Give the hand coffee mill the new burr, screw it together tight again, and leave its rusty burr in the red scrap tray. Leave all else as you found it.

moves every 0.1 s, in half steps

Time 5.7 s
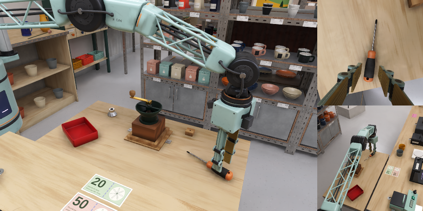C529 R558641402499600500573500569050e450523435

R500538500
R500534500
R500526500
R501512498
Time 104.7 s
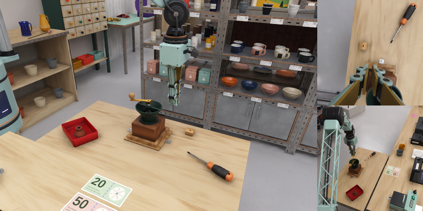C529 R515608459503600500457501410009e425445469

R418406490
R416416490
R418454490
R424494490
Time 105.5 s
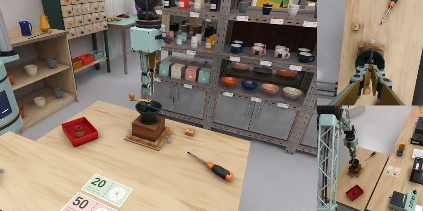C529 R491598457500600500457500410009e410428467

R500498500
hold
R500504500
R500514500
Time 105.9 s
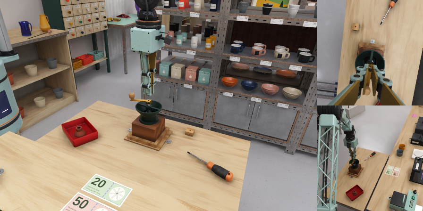C529 R491598457500600500457500410009e410428467

R502524501
R502524501
R500516500
R498512499
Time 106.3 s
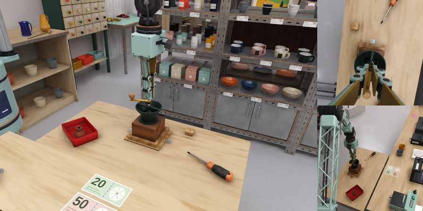C529 R491602457500600500457500410009e412430467

R500512500
R500512500
R500510500
hold
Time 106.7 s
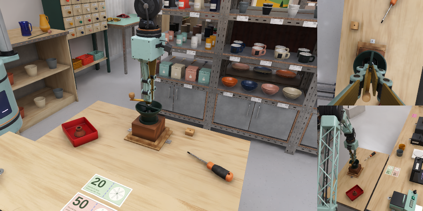C529 R491605457500600500457500410009e413432467

hold
R500502500500500500540
R500502500500500500540
R500502500500500500540
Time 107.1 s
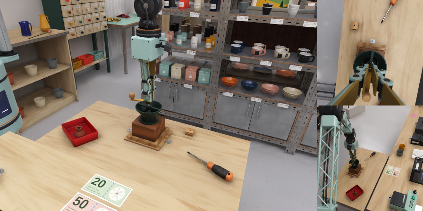C529 R491605457500600500457500410018e413432467

R500502500500500500539
hold
hold
hold
hold
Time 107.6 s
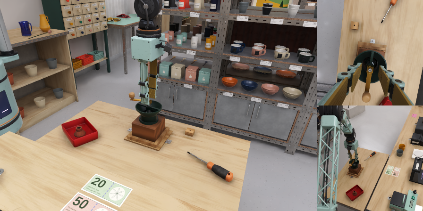C529 R491605457500600500457500410050e414432467

R502490499500496500500
R508472494500488500500
R527468478500472500500
R555482457500454500500
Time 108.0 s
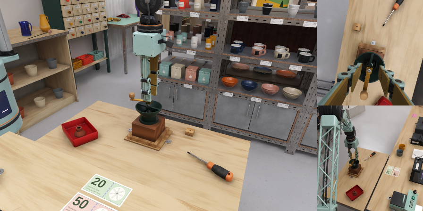C529 R492601455500600500464500407050e412430466

R571506442499440502500
R572522441500432500500
R566532445501428498500
R562538448499426498500
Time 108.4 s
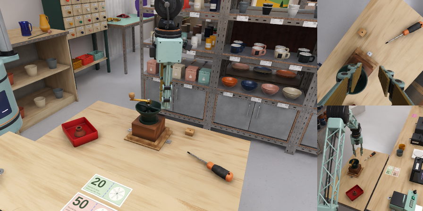C529 R508603442499600501517501401050e421442458

R559538451499424496500
R558534453499422496500
R556534453499422496500
R555534457499424496500
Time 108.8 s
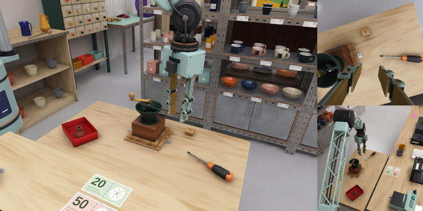C529 R521611432498600501569502428050e430456452

R553534456497424495500
R554534454497424495500
R554536454499424496500
R556536453499424496500
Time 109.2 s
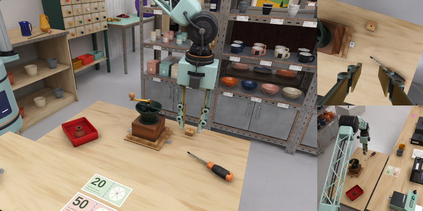C529 R532618422498600501597502478050e437470446

R558536453499424496500
R563538451499424496500
R566542445499424496500
R564544447499434496500
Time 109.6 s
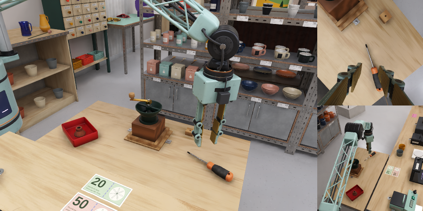C529 R545625411498600501594501535050e444491440

R560544452499446496500
R555544457497454495500
R542544468497466495500
R524540481497478495500
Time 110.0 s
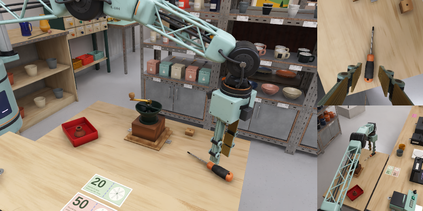C529 R556634403498600501575501566050e449517435

R511524490
hold
hold
R502500501501500498500
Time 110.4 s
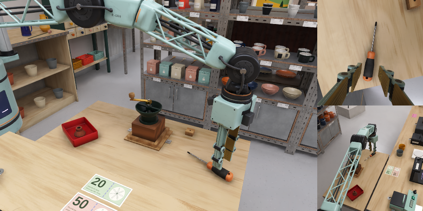C529 R558637401500600500573500569050e450519435

hold
hold
R499520496500502500500
R500542492500504500500
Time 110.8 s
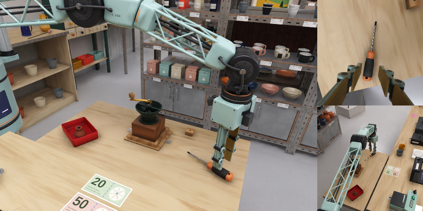C529 R558638401500600500573500569050e450520434

R500558492
R501552498
R500532500
R502516501
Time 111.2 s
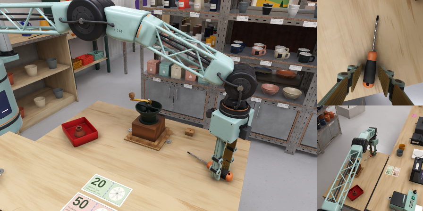C529 R558649400500600500574500568050e450529434

hold
hold
hold
R500498500500500500460
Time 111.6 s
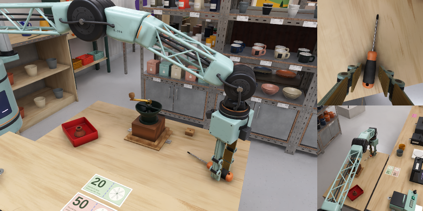C529 R558649400500600500574500568050e450529434

R500500500500500500460
R500500500500500500460
R500500500500500500461
hold
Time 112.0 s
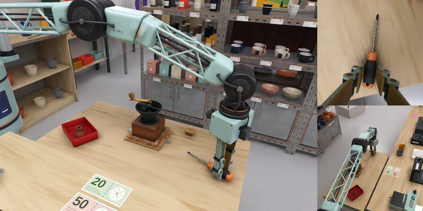C529 R558649400500600500574500568032e450529434

hold
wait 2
R495482503498506499505
R488464505495514497500
R477454510491520494500
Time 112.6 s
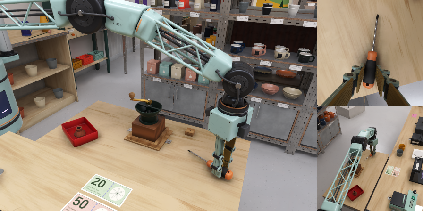C529 R557647400501600499576500565032e450520435

R467460514489526493500
R462462517489530495500
R457462520486534496500
R451470522484540498500
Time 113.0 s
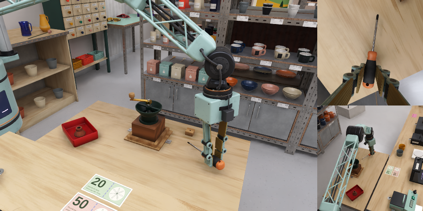C529 R549637404507599489590498545032e445493441

R448474523482542497500
R450476524482544499500
R450480524481544501500
R451482522480544505500
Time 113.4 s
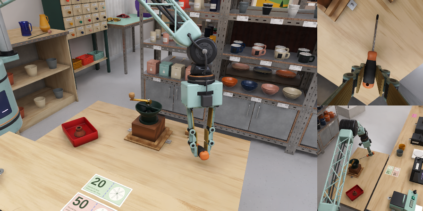C529 R538632409506596474599498513032e442478451

R450480524478546504500
R443482534478550506500
R436484545475554508500
R446490554477550510500
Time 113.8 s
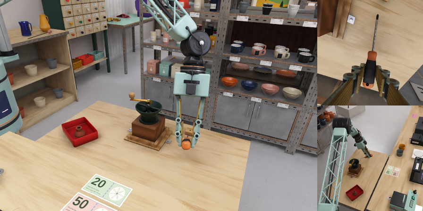C529 R525628417492591460597498477032e442475463

R469506560482540512500
R493512558489526510500
R508504548499512504500
R516482540509504498500
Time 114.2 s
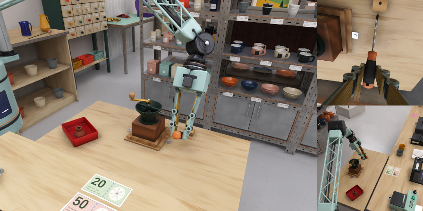C529 R522629429479587455591500458032e446482473

R518464534519500493500
R518454540523500490500
R518448542526500488500
R523454546528500489500
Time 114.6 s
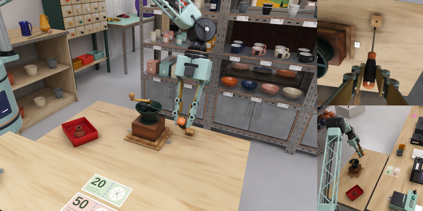C529 R526620437486593467591499458032e442472472

R524460548528500489500
R526466550528500489500
R525470554528500489500
R527478553528500489500
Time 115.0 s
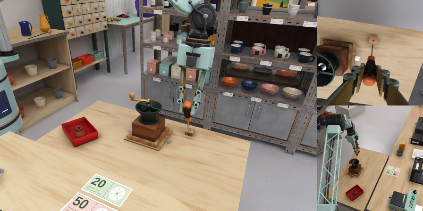C529 R531612449493599485591500458032e438465470

R524484548526500488500
R519492538521500491500
R512496526514500493500
R506488510507498496490
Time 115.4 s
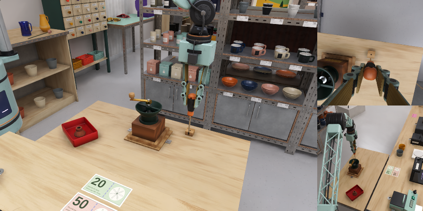C529 R535610457499600498591500458032e436462469

R496468499505496497500
R479440492504490499500
R459416489502482501500
R444402493499474502500
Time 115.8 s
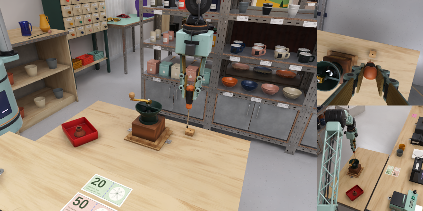C529 R531598456502600500594499465031e430451467

R432398498499468504500
R426400499499462504500
R421404500501460504500
R421404502500460506500
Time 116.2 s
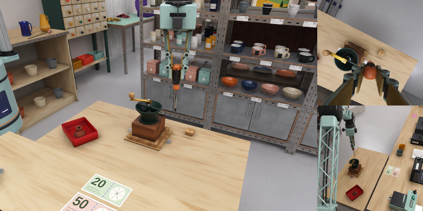C529 R515576456503600500600497492031e413430468

R421404502500462506500
R418410503500466506500
R415420502500470506500
R429452502498476506500
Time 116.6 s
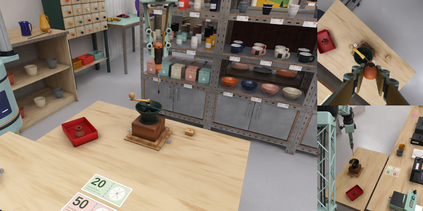C529 R500559456503600500599497516031e394413469

R454500500498486506500
R481526501501494504500
R496520501
hold
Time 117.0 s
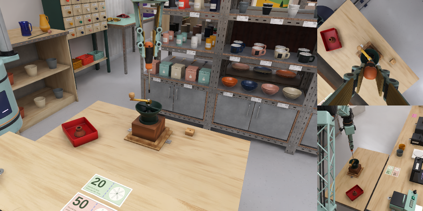C529 R491558457500600501597500525031e391411470

hold
hold
R499520496499504502500
R500540494499508502500
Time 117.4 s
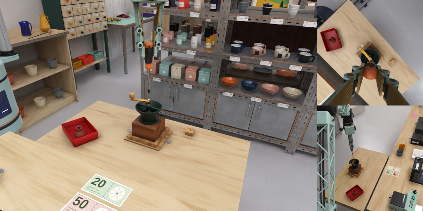C529 R491559456500600500597500524031e392412469

R501544496
R498532499500504500500
R500516500499514498500
R498510499500526500500
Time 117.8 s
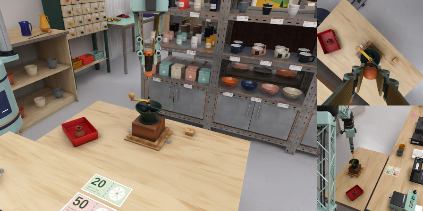C529 R491566456500600500599500517031e394414469

R500508500500534500500
R499508502500540500500
R499508502500546500500
R499508502500554500500
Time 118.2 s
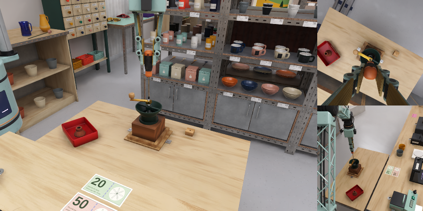C529 R491566456500600500599500487031e394414469

R498508499500566500500
R498508501500576500500
R499508502500580500500
R499508502500582500500
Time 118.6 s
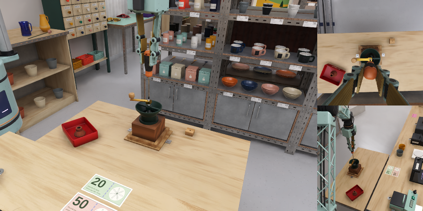C529 R490566456500600500577500437031e394414469

R499508502500582500500
R499508502500580500500
R501508502500580500500
R501508502500582500500
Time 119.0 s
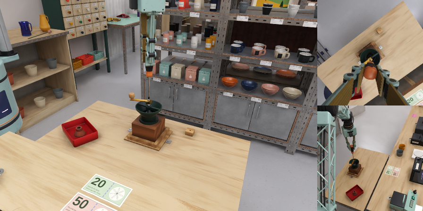C529 R490566457500600500534500406031e394414469

R502508501500582500500
R500508500501582498500
R500508500501582498500
R501508502501582498500
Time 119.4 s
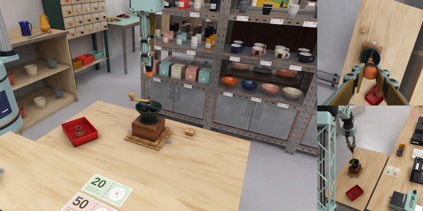C529 R490566457500600500465500406031e394414469

R504508501500582500500
R504508501500580500500
R502508501501580498500
R500508500499582498500
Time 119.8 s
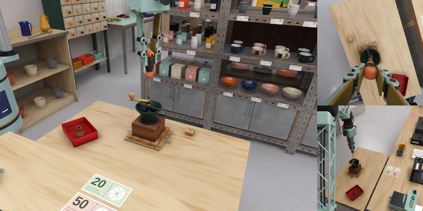C529 R491566457499600500417500444031e395414469

R502508501498582499500
R502508501500582500500
R502508499501582498500
R501508498499582498500
